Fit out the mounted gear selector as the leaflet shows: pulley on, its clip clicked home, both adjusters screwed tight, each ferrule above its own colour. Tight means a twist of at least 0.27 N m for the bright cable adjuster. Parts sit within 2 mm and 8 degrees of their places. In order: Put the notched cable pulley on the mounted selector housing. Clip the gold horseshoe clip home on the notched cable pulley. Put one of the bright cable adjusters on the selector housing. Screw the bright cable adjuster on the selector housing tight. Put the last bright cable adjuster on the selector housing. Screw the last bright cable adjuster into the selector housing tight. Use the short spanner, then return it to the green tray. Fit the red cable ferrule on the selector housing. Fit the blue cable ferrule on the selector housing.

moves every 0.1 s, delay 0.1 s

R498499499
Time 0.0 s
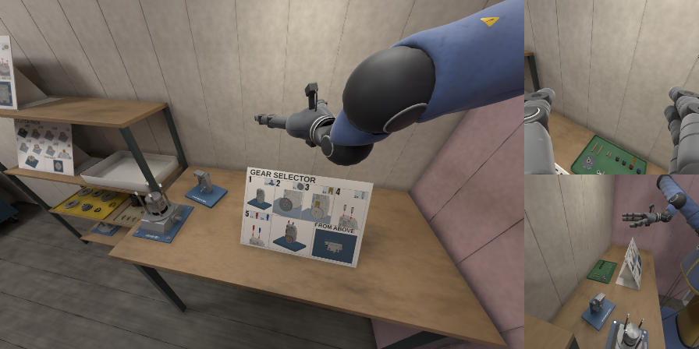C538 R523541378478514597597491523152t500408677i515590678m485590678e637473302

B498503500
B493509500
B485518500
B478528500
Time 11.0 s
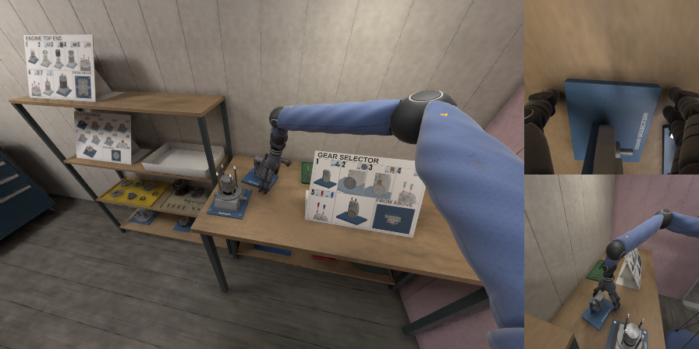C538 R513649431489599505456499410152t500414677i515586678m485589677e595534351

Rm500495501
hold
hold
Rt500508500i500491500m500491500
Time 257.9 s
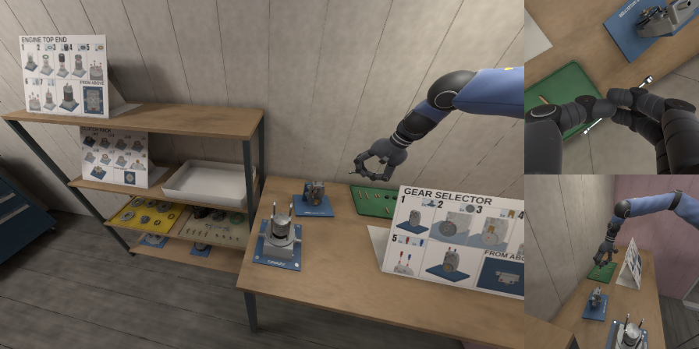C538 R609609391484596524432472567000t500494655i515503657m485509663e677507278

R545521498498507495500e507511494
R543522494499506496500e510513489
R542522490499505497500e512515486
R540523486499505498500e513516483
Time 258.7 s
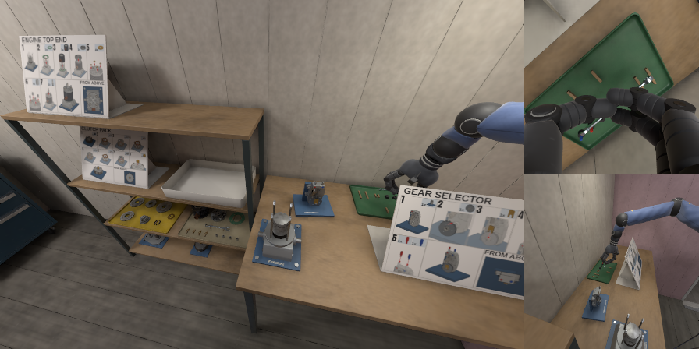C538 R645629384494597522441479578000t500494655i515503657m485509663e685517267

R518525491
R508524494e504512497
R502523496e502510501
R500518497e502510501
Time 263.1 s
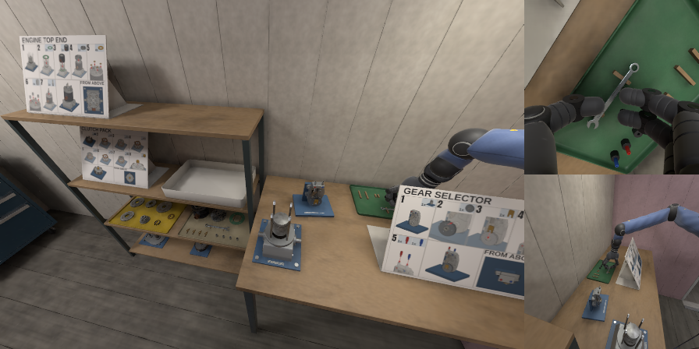C538 R652647380496599515466485593016t500480659i515518660m485519660e686526268

R496496502491531501500
R498496501492528499500
R498496501492524499500
R498497501495516499500e491498517
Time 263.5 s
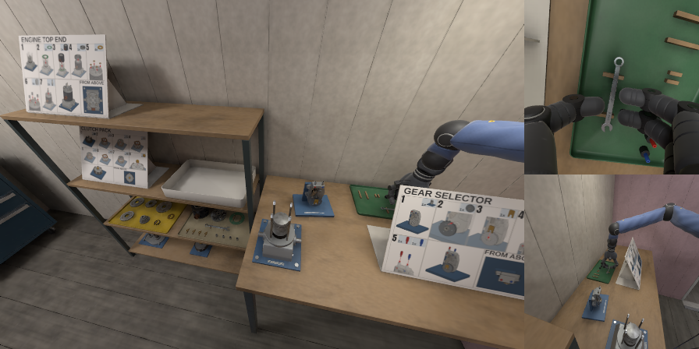C538 R652646381499600504508497600016t500480659i515518660m485519660e682526278

R498498500498507499500
hold
R499498499500500500500
hold
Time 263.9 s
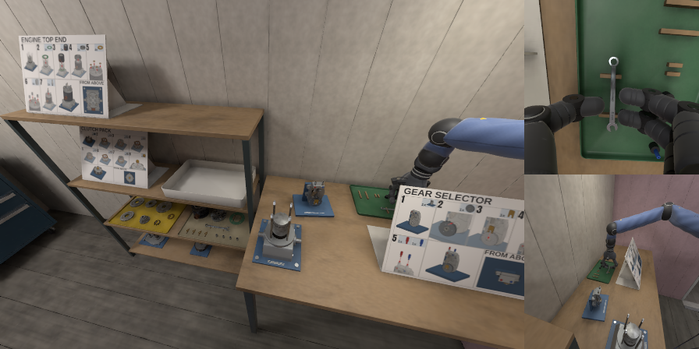C538 R652646381500600500518500598016t500480659i515518660m485519660e680525282

R499502500502499500500
R498507499506497499500
R498509499508496498500
R499508499507497499500
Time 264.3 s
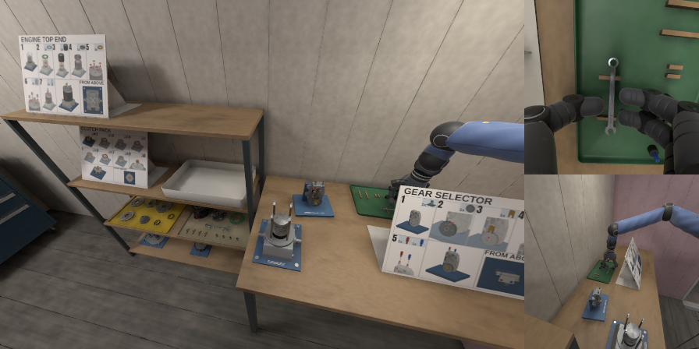C538 R652648381501600505516495599016t500480659i515518660m485519660e681526280

R498507500504498500500
R499507500
R499504500
R499501499
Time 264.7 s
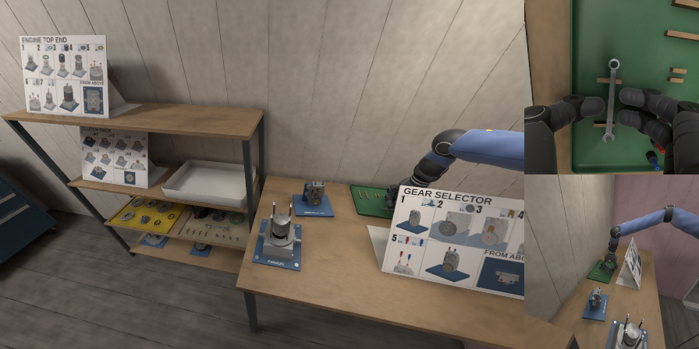C538 R651651382501599510513490599016t500480658i515518660m485519660e683529277

hold
Rt500505500i500495500m500495500
hold
Ri500495500
Rt500503500i500495500m500495500
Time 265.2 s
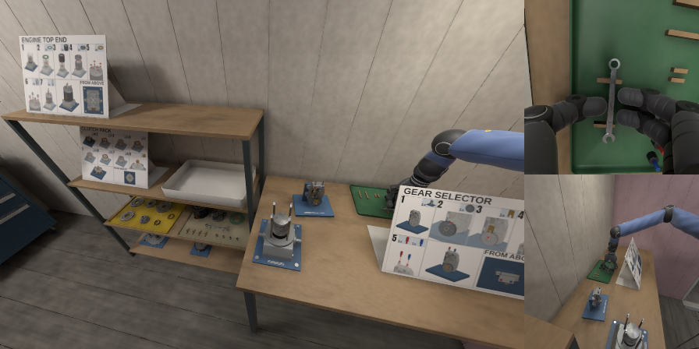C538 R652652382501600510513490599009t500484658i515515660m485516660e683529277

Rt500503500i500495500m500495500
Ri500495500m500495500
Rt500503500i500495500m500495500
Rt500500499i500499499m500500499
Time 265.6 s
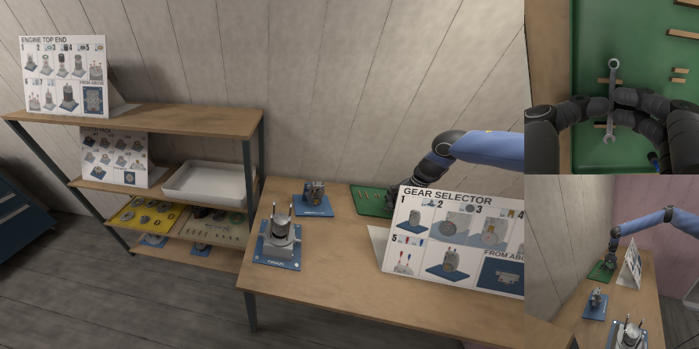C538 R651652382501599510513490599002t500487659i515511660m485511660e683529276

Rt500502498i500499498m500499499
Ri500499498
Rt500503499i500497499m500498499
hold
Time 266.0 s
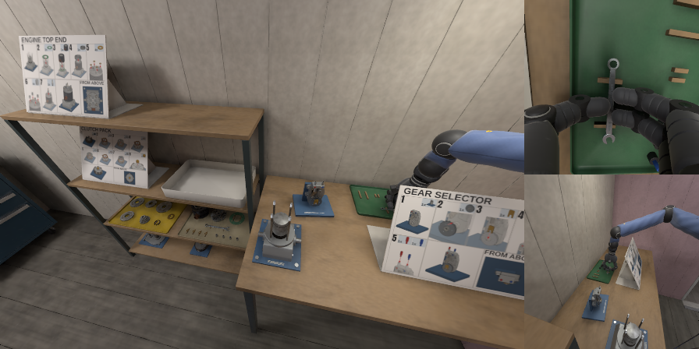C538 R651652382501599510513490599001t500487658i515510660m485511660e683529276

Ri500497499
hold
hold
hold
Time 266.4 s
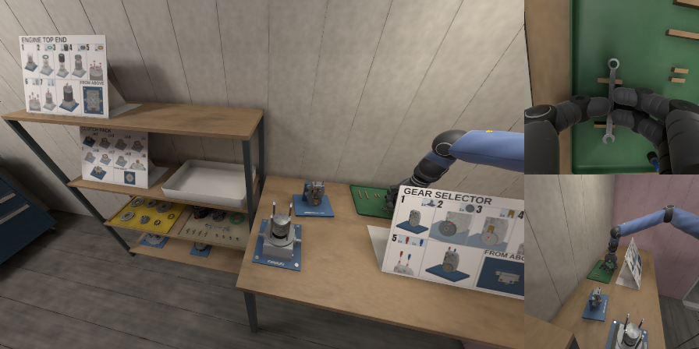C538 R651652382501599510513490599001t500487658i515510660m485510660e683529276

R499496499
R499493499
R498490500t500503498
R498489500t500504498i500496498m500497499
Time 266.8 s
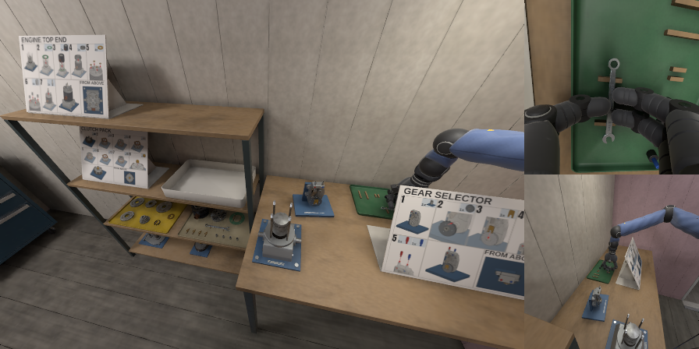C538 R652650381501599510513490599001t500487658i515510660m485511660e684529276

R499489500
R499489499t500504498
R499488499t500505497i500495497m500495497
R499489499
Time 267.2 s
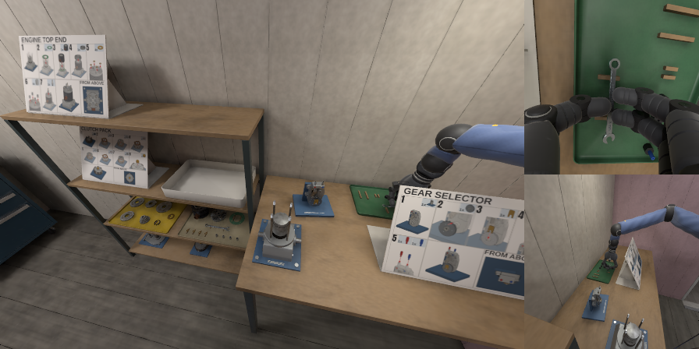C538 R651646381501599510513490599000t500488658i515510661m485511660e684527275

R499492500t500505497i500494496m500494497
hold
Rt500505498i500493496
Ri500492496m500493496
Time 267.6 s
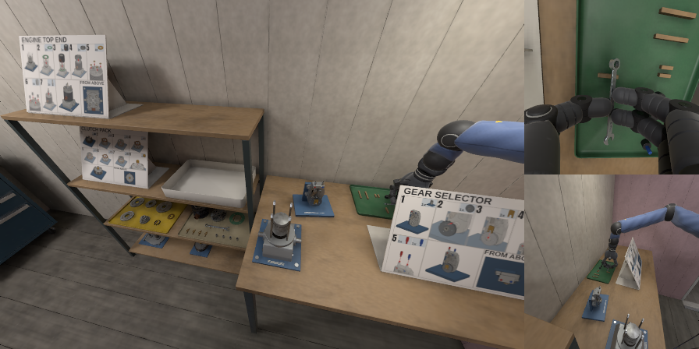C538 R651644382501599510513490599000t500489657i515510661m485510661e684526275

R498497499
R496489499501499500500e499495500
R490479501501497501500t500506498i500491495m500492495
R478469503501493503500
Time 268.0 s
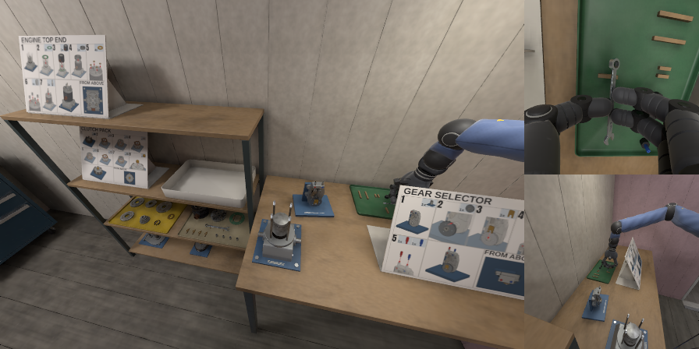C538 R650642382500599511512489599000t500489657i515510661m485510661e683525274

R466463505502489504500
R460459506503487505500e496486500
R458458506503486506500e496485500
R457457506504485506500i500490494m500491494e496488501
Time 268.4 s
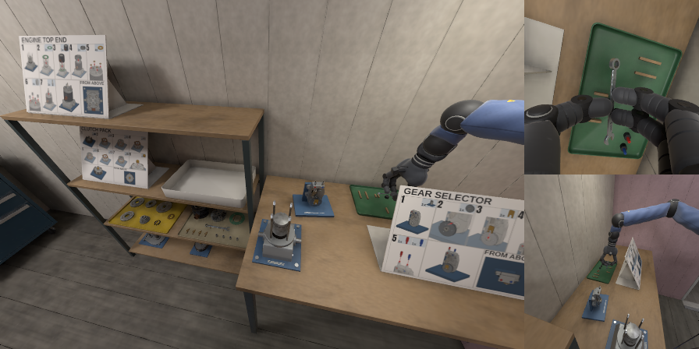C538 R636627384492599514497486599000t500489657i515510661m485510661e682519274

R456457507504485506500e496488501
R456459506505485507500e496489501
R454459505506484507500e497490500
R452461501506483507500e498493499
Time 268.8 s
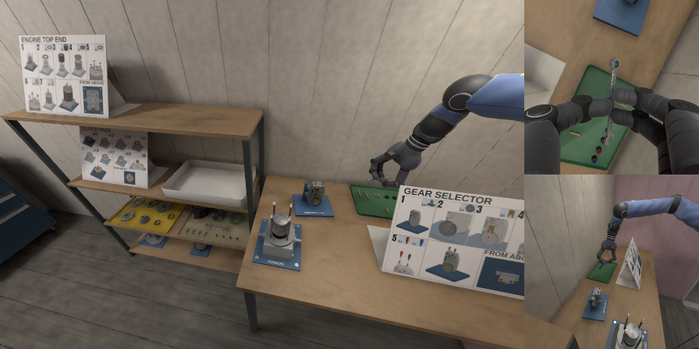C538 R618610387481597518477478595000t500489657i515510661m485510661e680513274

R449465499507483507500e499496499
R448469495508483507500e502500496
R447474491510482507500e504503494
R445480486511481507500e506508492
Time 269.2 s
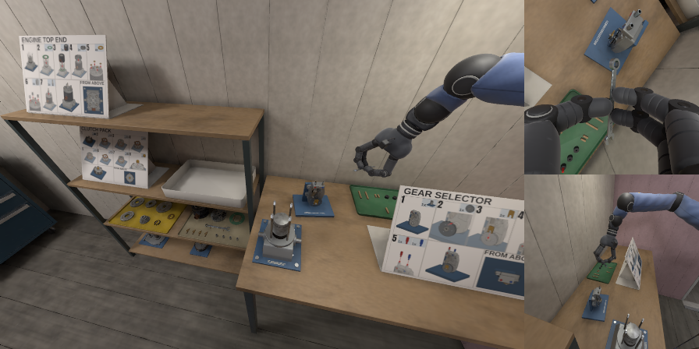C538 R597596386468592521457466584000t500489657i515510661m485510661e680510274

R444487482511481507500e508512492
R444494478512481507500e509516492
R445499475513482507500e511519490
R446504472514483507500t500505499i500490493m500490493e511522490
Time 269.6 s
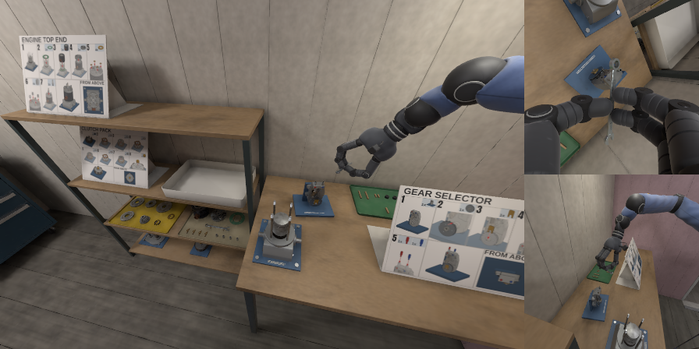C538 R574592378454585525440449562000t500489657i515510661m485510661e681512272

R448508472514484507500e509523493
R451518474513485506500e508525498
R459529479511488505500e508531502
R475540487507492504500e507533503
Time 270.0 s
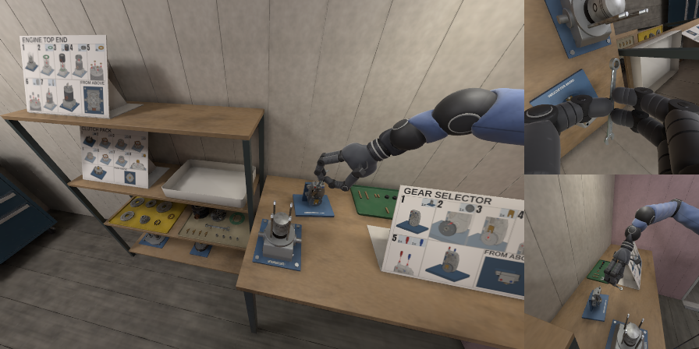C537 R553597368442576529433435537000t500489657i515510661m485510661e684519271

R490544495e506531503
R499536501e504523502
R501523504e502515502
R500510503e503508499
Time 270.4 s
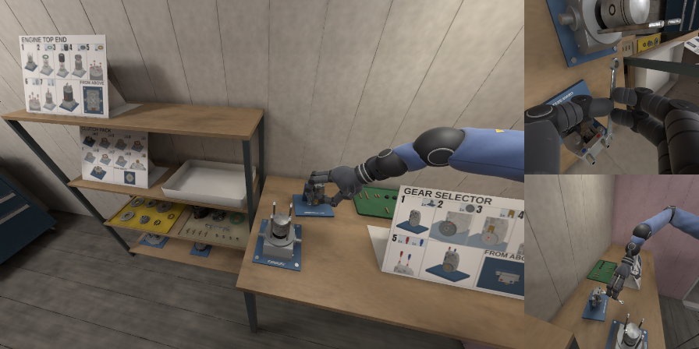C538 R549613366438573529434432531000t500489657i515510661m485510661e685530274

hold
hold
R499499499t500504500i500489492m500490492
hold
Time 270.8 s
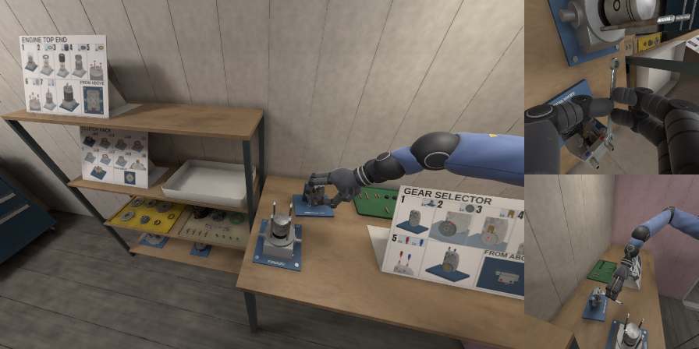C538 R549615367438573529434432531000t500489657i515510661m485510661e685531275

hold
hold
R498500499
hold
R499499499
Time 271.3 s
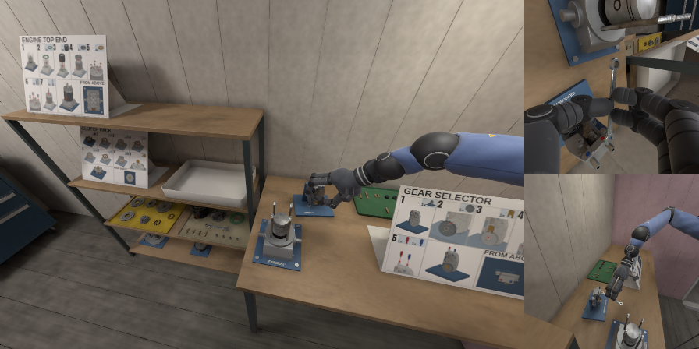C538 R549615367438573529434432531000t500489657i515510661m485510661e685531275

hold
hold
R500498501501499502500
R502498503502499503500
R502498504
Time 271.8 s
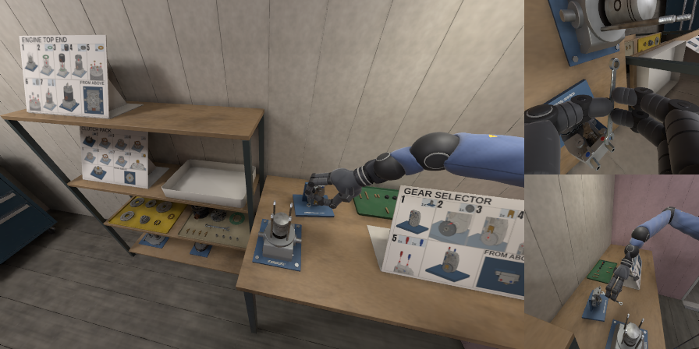C538 R549615367438572529434431531000t500489657i515510661m485510661e685532274

R500498503
R498499502
hold
hold
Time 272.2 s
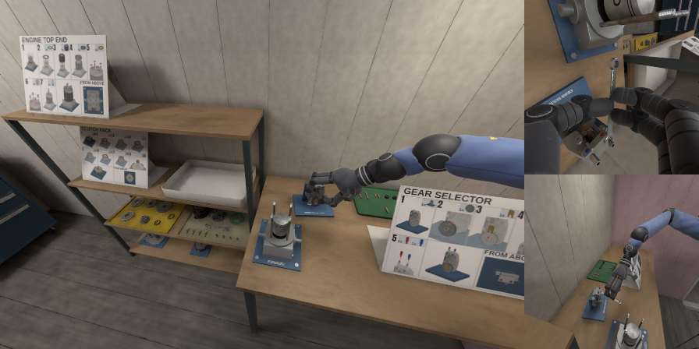C538 R550615369436571530435430530000t500489657i515510661m485510661e686533273

hold
R499499501i500489491m500489491
R499499502
R499499503
R500499503
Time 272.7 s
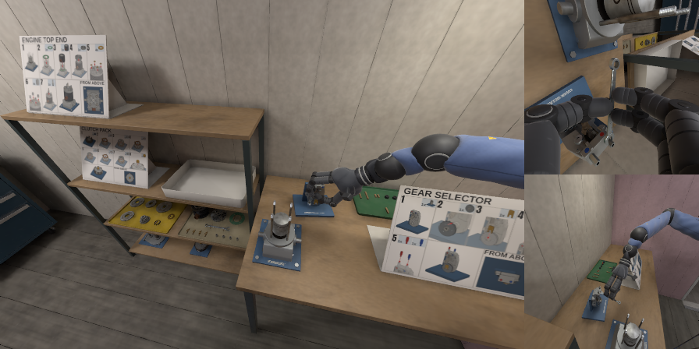C538 R550615369436571530436430530000t500489657i515510661m485510661e686533274

R500499504500500500500
R500499504
R500499504
R500498503
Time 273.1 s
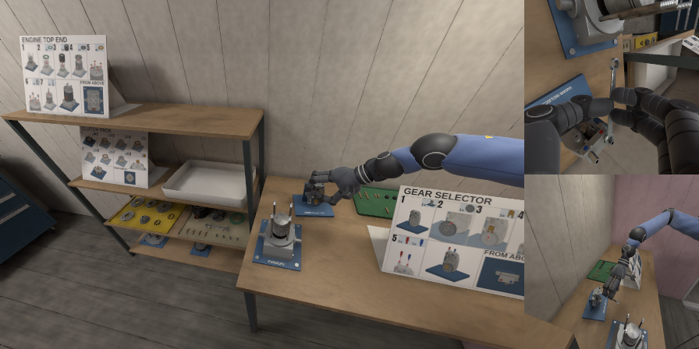C538 R550615371436571529436430530000t500489657i515510661m485510661e685534275

hold
R499498500
hold
hold
R496499501500507500500
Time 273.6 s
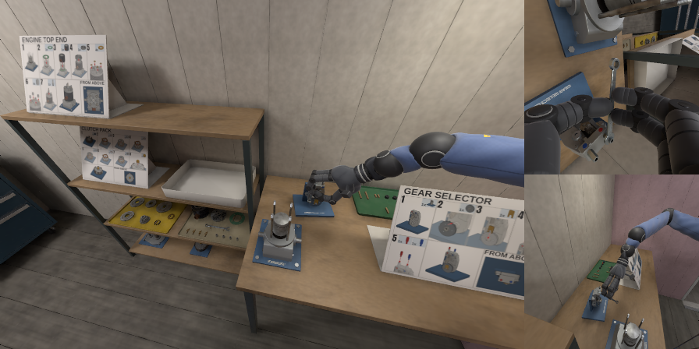C538 R550615372436571529436430530000t500489657i515510661m485510661e685534275

R493499502500513500500i500488490m500488490e499500501
R492498503500516500500e498498503
R492498504500516500500e498500505
R492499505500516500500e497500508
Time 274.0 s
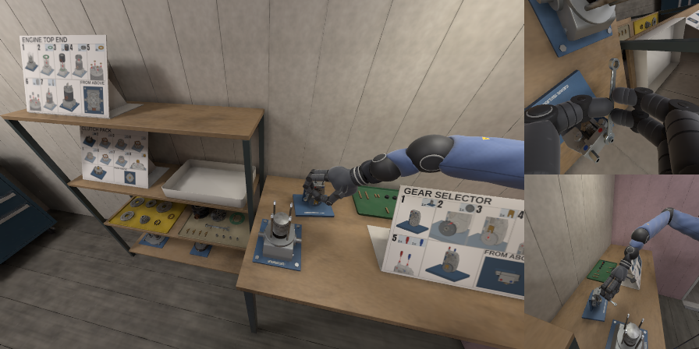C537 R548615373442571540442430541000t500489657i515510661m485510661e684533277

R492499505500516500500e495498511
R492498506500517500500e493496514
R493499506500516500500e490493516
R494499505500513500500
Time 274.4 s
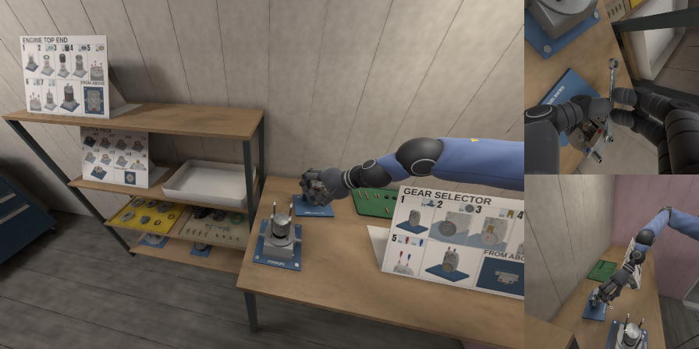C537 R546615376453571553453429553000t500489657i515509661m485510661e681532282

R496499504500509500500
R496498504500508500500
R496498504500508500500
R496499504500507500500
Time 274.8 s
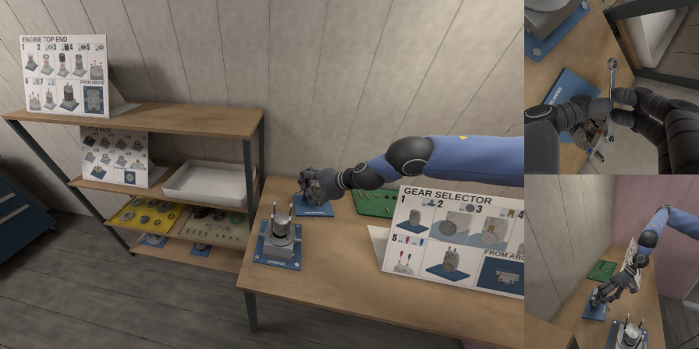C537 R545615377461571559461429559000t500489657i515509660m485510661e678528288

R497499504500507500500
hold
R498499502
hold
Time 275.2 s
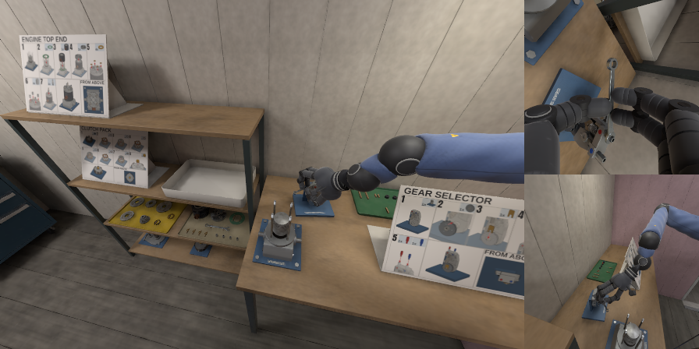C537 R544615378465571561465429561000t500488657i515509660m485510661e675527292

hold
R499499501500497499500
R500499499500494499500
R501499498500493500500
